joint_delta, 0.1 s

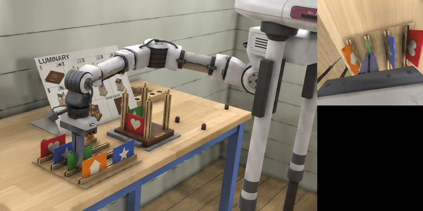R joints -28 97 -98 76 -81 84 7, 484 559 911, -1 1 -100, 99 12 -1, 2. Torso joints 645. Base. Camera -516 1288 1509, 64 -69 -33, -71 -70 7

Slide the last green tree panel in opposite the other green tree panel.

R500503502500502503500498 B500500500
